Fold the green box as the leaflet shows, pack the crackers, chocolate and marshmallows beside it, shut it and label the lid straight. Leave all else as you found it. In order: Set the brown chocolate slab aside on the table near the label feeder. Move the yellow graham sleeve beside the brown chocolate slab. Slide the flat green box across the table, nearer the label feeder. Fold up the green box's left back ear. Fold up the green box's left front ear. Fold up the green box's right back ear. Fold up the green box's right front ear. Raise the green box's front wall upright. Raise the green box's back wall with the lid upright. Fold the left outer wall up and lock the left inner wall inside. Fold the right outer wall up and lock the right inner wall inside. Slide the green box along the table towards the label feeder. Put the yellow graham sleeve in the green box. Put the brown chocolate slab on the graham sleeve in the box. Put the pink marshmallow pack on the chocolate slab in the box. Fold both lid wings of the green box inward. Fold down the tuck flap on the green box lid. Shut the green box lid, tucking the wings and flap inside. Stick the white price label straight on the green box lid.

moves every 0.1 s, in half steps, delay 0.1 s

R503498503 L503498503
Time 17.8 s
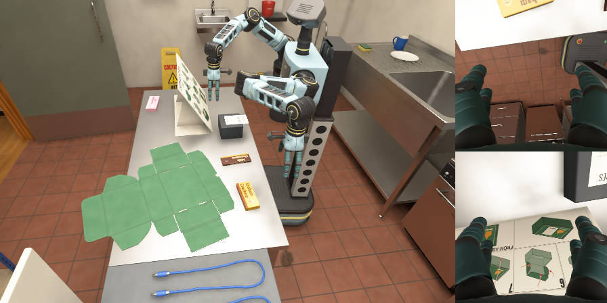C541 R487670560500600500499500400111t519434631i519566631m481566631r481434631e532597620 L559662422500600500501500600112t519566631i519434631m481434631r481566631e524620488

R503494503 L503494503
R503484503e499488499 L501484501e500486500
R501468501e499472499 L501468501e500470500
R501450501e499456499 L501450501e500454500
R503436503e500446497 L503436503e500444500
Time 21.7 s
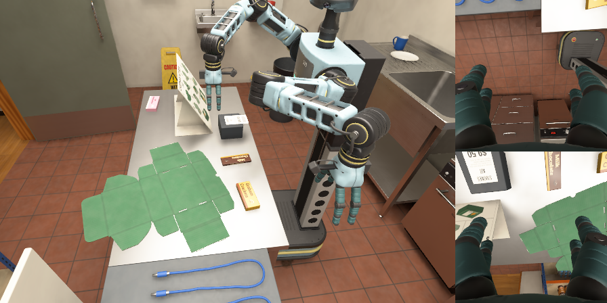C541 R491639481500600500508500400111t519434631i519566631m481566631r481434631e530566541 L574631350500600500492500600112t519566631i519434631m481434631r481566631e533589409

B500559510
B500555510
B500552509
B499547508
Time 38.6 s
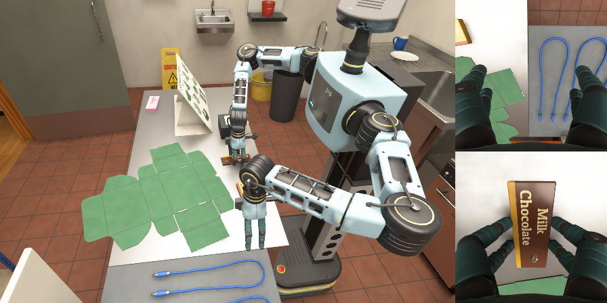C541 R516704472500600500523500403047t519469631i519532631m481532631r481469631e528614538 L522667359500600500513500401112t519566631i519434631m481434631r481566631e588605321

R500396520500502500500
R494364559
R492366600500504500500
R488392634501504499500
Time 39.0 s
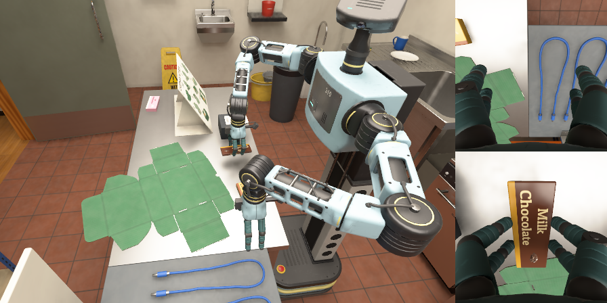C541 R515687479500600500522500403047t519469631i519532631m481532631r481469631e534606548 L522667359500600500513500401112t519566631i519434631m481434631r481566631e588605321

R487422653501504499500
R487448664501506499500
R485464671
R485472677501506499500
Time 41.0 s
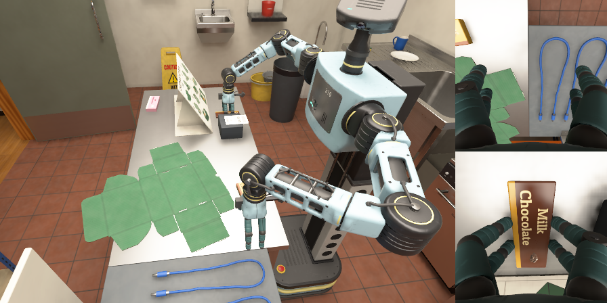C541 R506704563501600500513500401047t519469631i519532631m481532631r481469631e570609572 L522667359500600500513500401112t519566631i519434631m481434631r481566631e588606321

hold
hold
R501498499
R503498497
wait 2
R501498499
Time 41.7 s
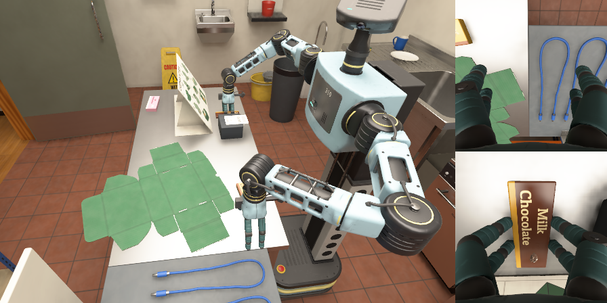C541 R506704563501600500513500401048t519469631i519533631m481532631r481468631e570609572 L522667359500600500513500401112t519566631i519434631m481434631r481566631e588606321

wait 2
Rt500504499i500493499m500493499r500507499
Rt500499500i500499500m500499500r500499500
Rt500498500i500502500m500502500r500498500
Rt500496500i500504500m500504500r500496500
Rt500490500i500511500m500511500r500490500
Rt500484500i500515500m500515500r500485500
Rt500488500i500512500
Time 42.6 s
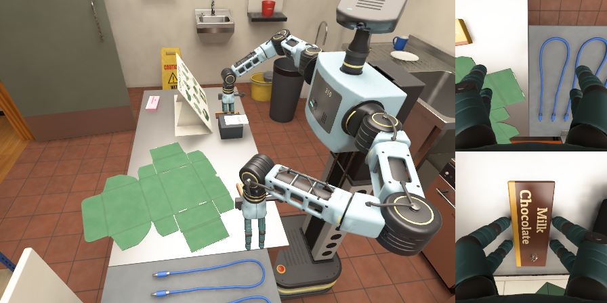C541 R506704563501600500513500401062t519461631i519540631m481539631r481461631e570609572 L522667359500600500513500401112t519566631i519434631m481434631r481566631e588606321

hold
hold
Ri500501500m500501500r500499500
R501472499
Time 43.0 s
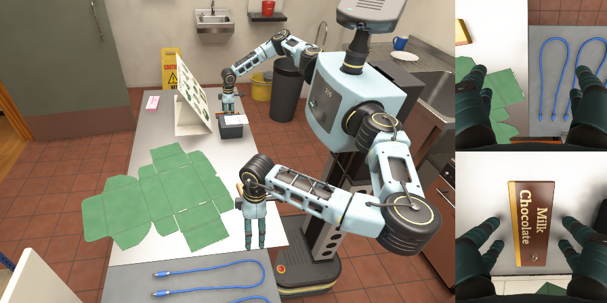C541 R506704563501600500513500401080t519452631i519549631m481548631r481452631e570609572 L522667359500600500513500401112t519566631i519434631m481434631r481566631e588606321

R501422499
R502378490
R506352477
R511368448500488500500
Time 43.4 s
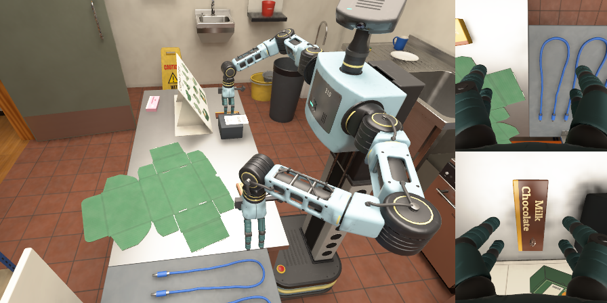C541 R506689562500600500513500401081t519452631i519549631m481549631r481451631e577607573 L522667359500600500513500401112t519566631i519434631m481434631r481566631e588606321

R514406411500468500500
R519444367500450500500
R523470323499438499500
R529484295499434499500
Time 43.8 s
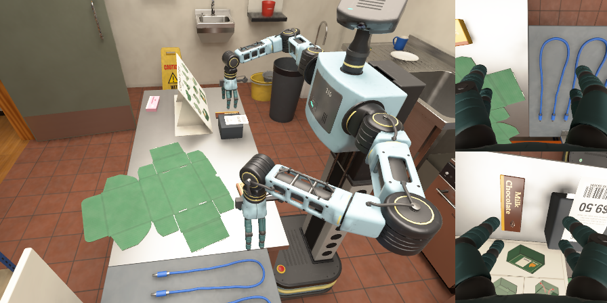C541 R508676544500600501534501406081t519452631i519549631m481549631r481451631e577606573 L522667359500600500513500401112t519566631i519434631m481434631r481566631e588606321

R532490284499432499500e397486475 Le499500499
R534496285499430499500e375480460 Le499500499
R535500293499430499500e362474442
R534504300499430499500e351478422
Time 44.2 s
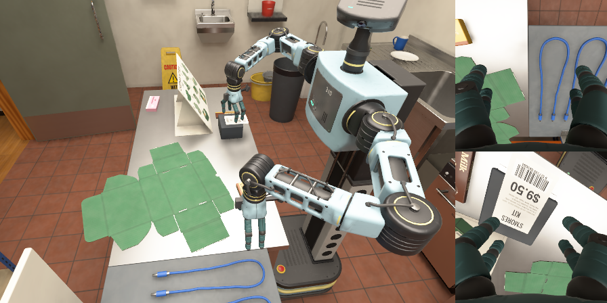C541 R513675510500600501567501425081t519452631i519549631m481549631r481451631e559604568 L522667359500600500513500401112t519566631i519434631m481434631r481566631e588606321

R532504304499432499500e350482401
R532506304497432497500e353488375
R532508304496432499500e363494354 Le496494499
R534512302496432499500e380504337
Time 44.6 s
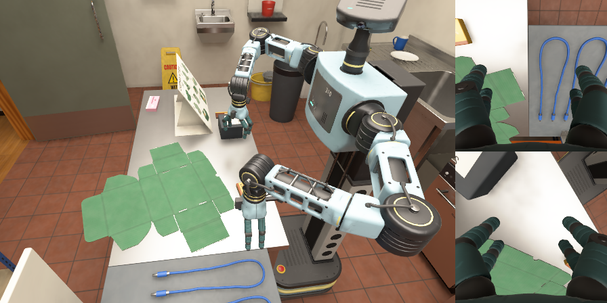C541 R517676478500600502589500455081t519452631i519549631m481549631r481451631e535601549 L522667359500600500513500401112t519566631i519434631m481434631r481566631e588606321

R531512302497432500500e399508322
R534516302497432500500e422516314
R534518302497430500500e443520307
R534524302496430499500e470530309 Le496504501
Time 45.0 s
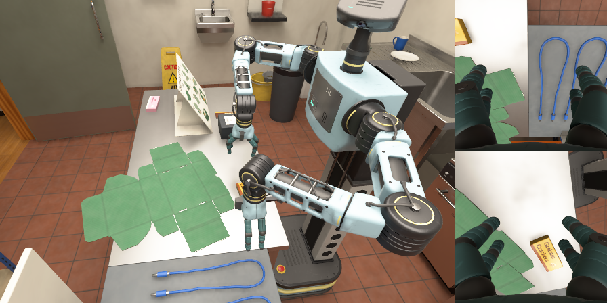C541 R521679447500600502600500491081t519452631i519549631m481549631r481451631e521603520 L522667359500600500513500401112t519566631i519434631m481434631r481566631e588606321

R532526304496432499500e492536309
R529524338496444499500e508532342
R521516396496464501500
hold
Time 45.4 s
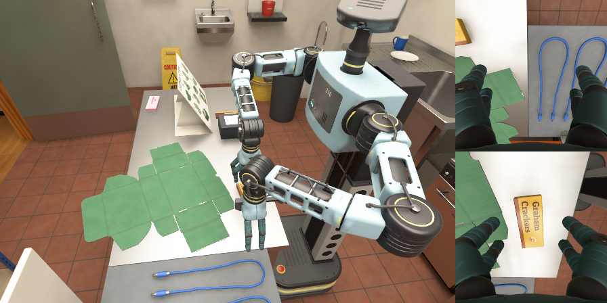C541 R526683420501600502597498523081t519452631i519549631m481549631r481451631e520608493 L522667359500600500513500401112t519566631i519434631m481434631r481566631e588606321

R506502486
hold
hold
R500540500499498499500
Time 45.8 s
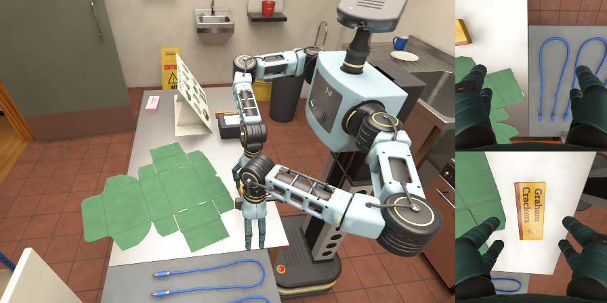C541 R526683418500600501597500526081t519452631i519549631m481549631r481451631e521608492 L522667359500600500513500401112t519566631i519434631m481434631r481566631e588606321

R501582501
R501614504500498500500
R501616504
R501584504
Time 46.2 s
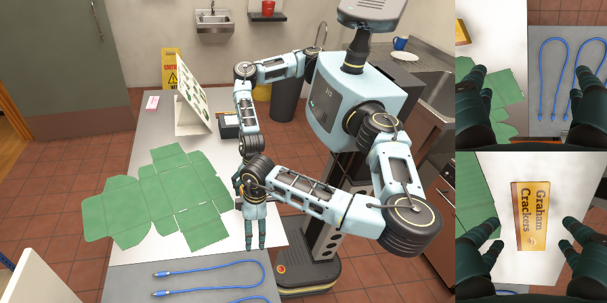C541 R526698418501600501596499527081t519452631i519549631m481549631r481451631e522616490 L522667359500600500513500401112t519566631i519434631m481434631r481566631e588606321

R503546503
hold
hold
hold
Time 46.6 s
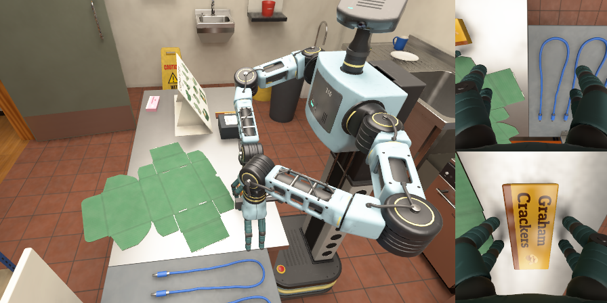C541 R526704418500600501596499527081t519452631i519549631m481549631r481451631e523620489 L522667359500600500513500401112t519566631i519434631m481434631r481566631e588606321

hold
hold
hold
R501498504
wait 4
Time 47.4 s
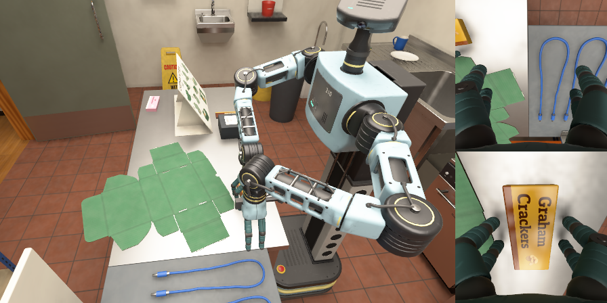C541 R526704418500600501596499527081t519452631i519549631m481549631r481451631e523619489 L522667359500600500513500401112t519566631i519434631m481434631r481566631e588606321

Rt500506500i500495500m500495500r500505500
hold
Rt500506500i500495500m500495500r500505500
Rt500505500i500495500m500495500r500505500
Rt500505500i500495500m500495500r500505500
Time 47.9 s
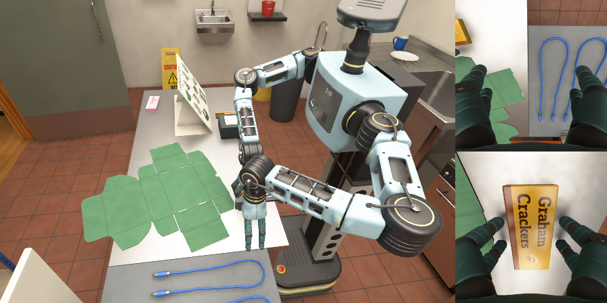C541 R526704418500600501596499527068t519459631i519543631m481543631r481457631e523619489 L522667359500600500513500401112t519566631i519434631m481434631r481566631e588606321

Rt500505500i500495500m500495500r500505500
Rt500505500i500495500m500495500r500505500
Rt500505500i500495500m500495500r500505500
Rt500505500i500495500m500495500r500505500
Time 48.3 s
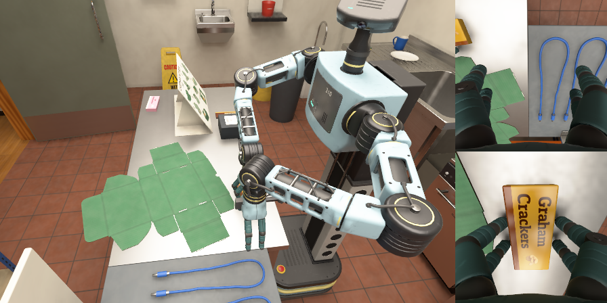C541 R526704418500600501596499527057t519465631i519538631m481538631r481463631e523619489 L522667359500600500513500401112t519566631i519434631m481434631r481566631e588606321

Rt500501500i500495500m500495500r500505500
Rt500499500i500500499m500500501r500505500
Rt500502500i500497500m500497500r500503500
Rt500507499i500492499m500492499r500508499
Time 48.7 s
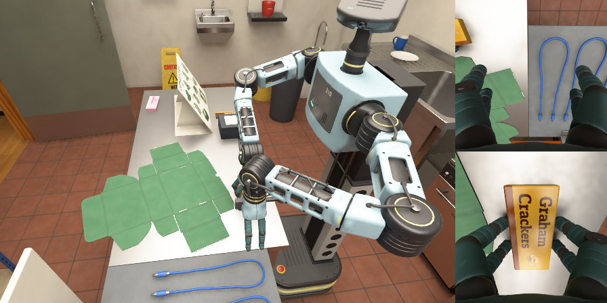C541 R526704418500600501596499527055t519465631i519537631m481537631r481465631e523619489 L522667359500600500513500401112t519566631i519434631m481434631r481566631e588606321

Rt500510499i500486499m500485498r500513498
Ri500485498m500485498r500514498
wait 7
R501454507500506500500e491470511
R498412518500512500500e484448527
R494392551500526500500e478432563
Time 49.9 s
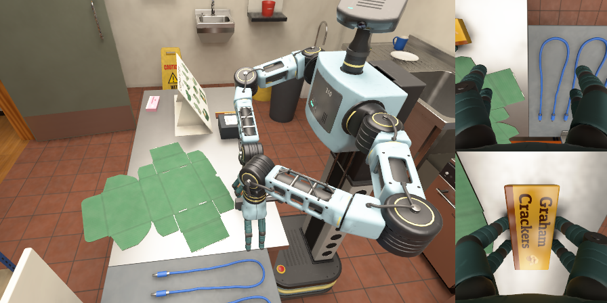C541 R526701419500600501597499526052t519467631i519535631m481535631r481466631e522616491 L522667359500600500513500401112t519566631i519434631m481434631r481566631e588606321

R489402595500536500500
R483420645500544500500
R477436682500548500500
R476448702501550499500e533458697 Le499500501
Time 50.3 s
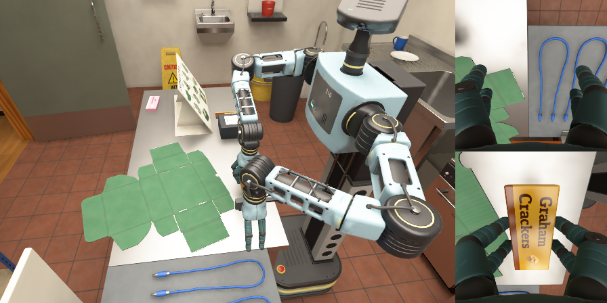C541 R523686434500600500600500507052t519467631i519535631m481535631r481466631e519607511 L522667359500600500513500401112t519566631i519434631m481434631r481566631e588606321

R476458708501550499500e558464700
R479466699501550499500e578472681
R481472689501550499500e596482664 L501500504500498500500
R482476682504552499500 L494502517500494500500
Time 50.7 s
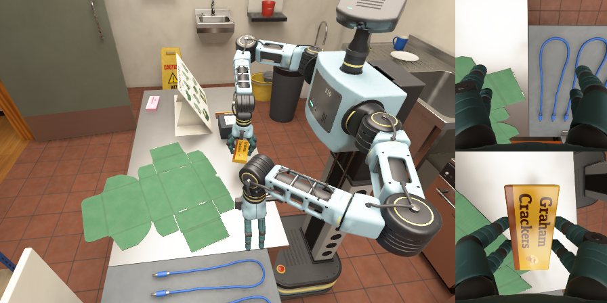C541 R519679466500600499598500479052t519467631i519535631m481535631r481466631e530602543 L522667359500600500513500401112t519566631i519434631m481434631r481566631e588606321

R482478679504552499500 L483506537500490500500
R481482681503552500500 L462514567500486500500
R481484681501552499500 L444522600500484500500e396506540
R479486682501552499500 L426530631499482501500
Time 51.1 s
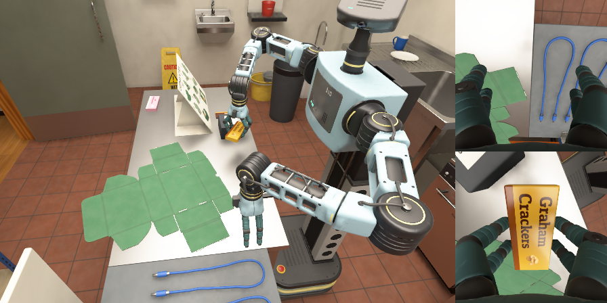C541 R515675494500600500588500452052t519467631i519535631m481535631r481466631e551602563 L518668366500600500519500402112t519566631i519434631m481434631r481566631e579607324

R481488681501552499500 L416536649499482501500
R481490681503552500500 L410542660500482503500
R481492681503552500500 L410546663501482501500e367528621
R479496685503552500500 L416550657501482501500e385528629
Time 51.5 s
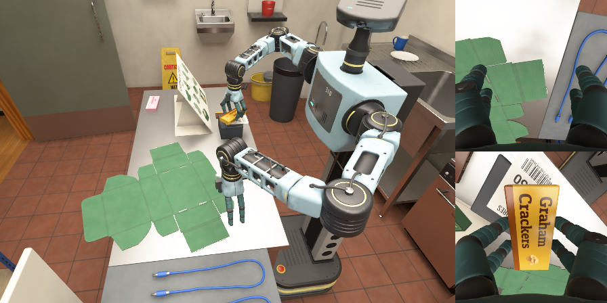C541 R511674523500600499571499430052t519467631i519535631m481535631r481466631e571605572 L504674389501600499529499404112t519566631i519434631m481434631r481566631e556610339

R481500692503552500500 L423552645500484503500
R479506699503552500500 L429562631501484504500
R479512705503552500500 L435570619501484504500
R481518698503552500500 L438582611501484504500
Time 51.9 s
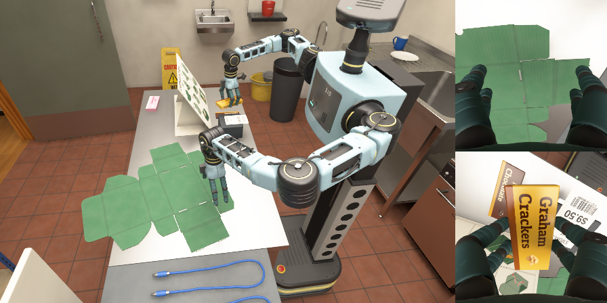C541 R507674554500600499548499412052t519467631i519535631m481535631r481466631e580607574 L491683412501600499538499407112t519566631i519434631m481434631r481566631e542616360

R481526681503550500500 L444584603501486504500
R487546647503546500500 L461564572
R492570609503540500500 L480536539
R498610566504528501500 L494514511
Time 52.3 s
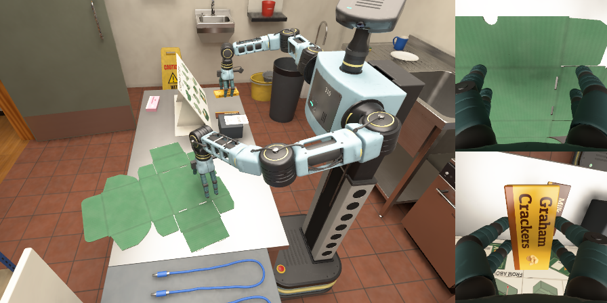C541 R503680581501600498523498403052t519467631i519535631m481535631r481466631e576606573 L482696427501600500544499410112t519566631i519434631m481434631r481566631e538622379

R501636535504516501500
R503622517504508501500
R503588509 L503500497500498500500
R504546504 L501498499
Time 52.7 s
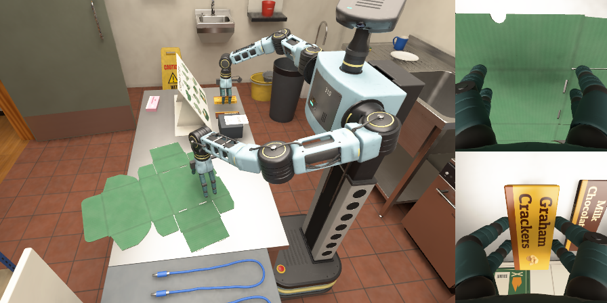C541 R502699588501600499514499401052t519467631i519535631m481535631r481466631e567609571 L482697428500600500545500410112t519566631i519434631m481434631r481566631e538623379

hold
hold
hold
hold
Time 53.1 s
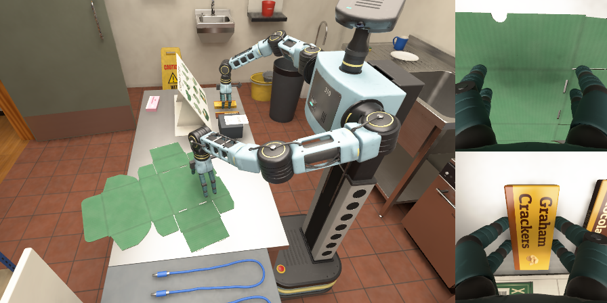C541 R503703588500600500513500401052t519467631i519535631m481535631r481466631e567609570 L482697428500600500545500411112t519566631i519434631m481434631r481566631e538623379

hold
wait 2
R503496494 L504500496
L503500494
R503496494
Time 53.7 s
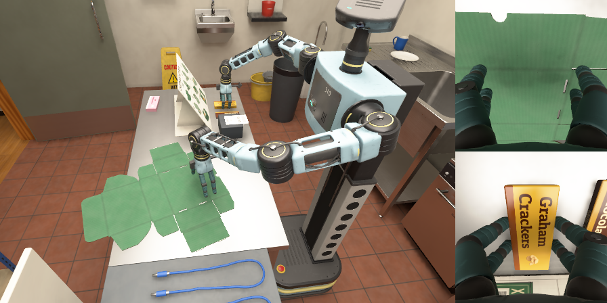C541 R503703588500600500513500401052t519467631i519535631m481535631r481466631e567609570 L482697428500600500545500411112t519566631i519434631m481434631r481566631e538623379

hold
hold
hold
Rt500505499i500492499m500493499r500507499 L501520504
R503490497t500501500i500499500m500499500r500501500 L499542507
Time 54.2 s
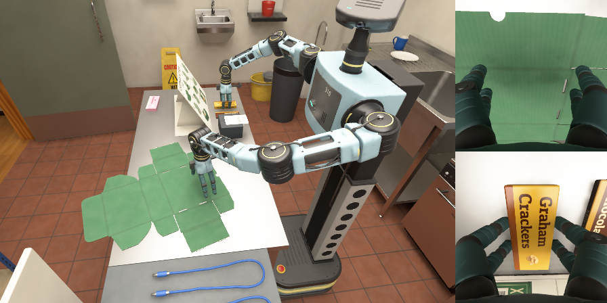C541 R503703588500600500513500401052t519467631i519535631m481535631r481466631e567609570 L482697428500600500545500411112t519566631i519434631m481434631r481566631e538623379

R503446497t500498500i500502500m500502500r500498500 L499552507
R503398492t500496500i500504500m500504500r500496500 L501548504
R506362475t500490500i500509500m500509500r500491500 L504530501
R510358451t500486500i500513500m500513500r500486500 L507514499501502501500
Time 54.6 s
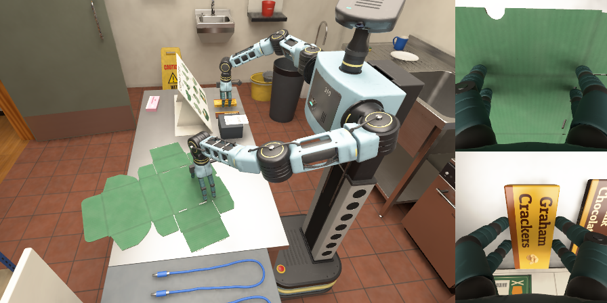C541 R502694587500600500513500401059t519463631i519539631m481538631r481463631e573607572 L481705429501600500545500411112t519566631i519434631m481434631r481566631e539627384

R511390422t500490500i500509500m500509500r500489500 L520508495500506500500e500496489
R510430401499502499500 L537508492500508500500
R509462374499504499500 L560508487500510500500
R510478350499504499500 L582508481500512500500i500502501
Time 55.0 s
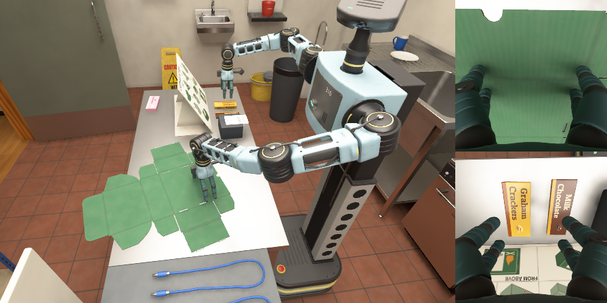C541 R504678575500600500513500401080t519452631i519548631m481548631r481452631e579606573 L484705429500600500543500410112t518566631i519432630m481433630r481566631e539626379

R515484329499504499500 L592508477501516499500m500502501
R515488315499504499500 L594508473501518499500i500503501m500503501
R516492308499504499500 L588508470500522497500
R515494306499504499500 L584508468500524497500i500505502
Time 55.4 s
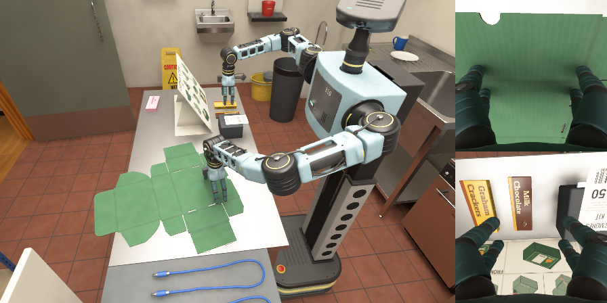C541 R506675549500600501510501401081t519452631i519549631m481548631r481451631e575606573 L497705426499600500535500406112t518567631i519432630m481432630r481567631e542625367

R515498312499504499500e413492476 L581508471500526497500m500504502r500499501e513502459
R515500318497506500500e399486468 L581508474501526499500t501499501i500505502e520494449
R513500325497506500500 L582508478501524499500
R515504329499506499500 L584508483501520499500t501498501i500506503m500504502
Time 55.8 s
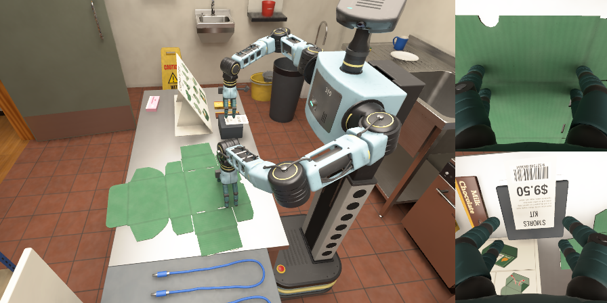C541 R507675519500600501507501400081t519452631i519549631m481548631r481451631e560604568 L508705422499600500522500402112t518567631i519432630m481433631r481567631e545624358

R515508329499506499500 L585508487500516497500m500504501r500498500
R513510336499508499500 L585508490500514497500m500504501
R511508380497506500500 L585508493500514497500i500506502r500497500
R509504429 L585508493500514497500t501497501r500497501
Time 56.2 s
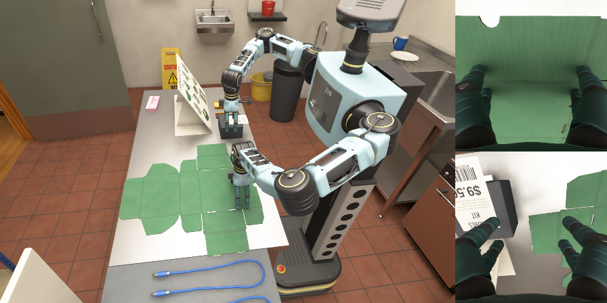C541 R509676493501600501504501400081t519452631i519549631m481548631r481451631e542603557 L521705420499600500513500401112t519567631i519433631m481434631r481567631e548624353

L588508495500514497500
R506500492 L585508498500514497500i500506502
L562508498
L538508496t500496501
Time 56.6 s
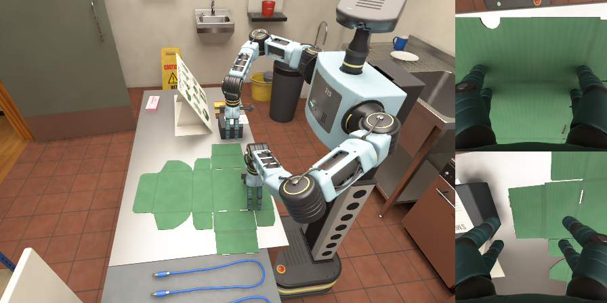C541 R510676488500600500503500400081t519452631i519549631m481548631r481451631e540603555 L533705420500600500505500400112t519567631i519434631m481434631r481567631e551624349

L518508496
Lr500497502
hold
hold
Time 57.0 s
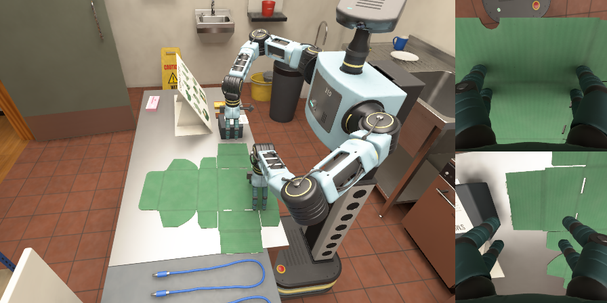C541 R510677488501600500503500400081t519452631i519549631m481548631r481451631e540603555 L535705420500600500504500400112t519566631i519434631m481434631r481567631e551624349

Lr500496501
Rt500494500i500506500m500506500r500494500 L510508496t500492501i500509501m500508501r500492501
Rt500482500i500517500m500518500r500483500 L517508495500502500500t500487500i500513500m500513500r500487500
L526508492500504500500t500487500e503496494
Rm500511499 L523508492t500487500i500513500m500513500r500487500
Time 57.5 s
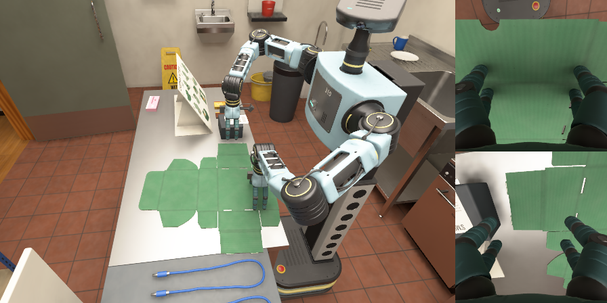C541 R510677488500600500503500400103t519439632i519559632m481559632r481441632e540603555 L537705420500600500503500400104t518560630i519439631m481440631r481561631e551624349

L517500495t500486501i500513501m500514501r500487501
L510464496t500485501i500514501m500514501r500491501
L503426494504500499500t500486501i500514501m500514501r500501501
L480414477514500500500t500488500i500512500m500512500r500505500
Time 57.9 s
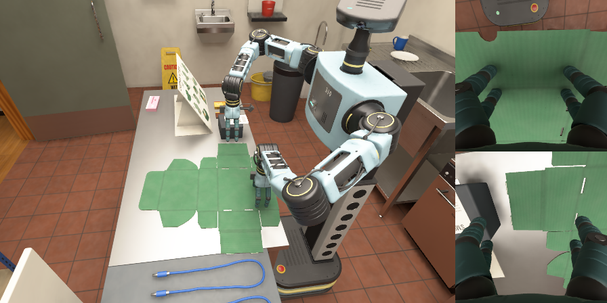C541 R510677488501600500503500400111t519434631i519566631m481566631r481434631e540603555 L539702419500600500502500400075t518544631i519453631m481454631r481550631e552622347

R504500496 L458430454525500500500t500488500i500511500m500511500
R506502477 L423454421534498500500t500495500i500511500m500512500
R510506451 L395470395540498500500t500495500i500505500m500505500
R517514411e440500430 L374480380542498501500i500505500m500505500
